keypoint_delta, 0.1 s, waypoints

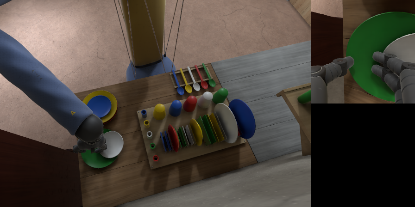R -315 882 132, -33 94 -10, 91 34 25, 38, tips 0 -31 176, 15 29 178, -15 30 178. Base. Camera 927, 1 92 39, 100 -1 0

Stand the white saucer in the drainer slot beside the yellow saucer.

R545477512504501501496499499t500500500i500500499m500500499 B500500500
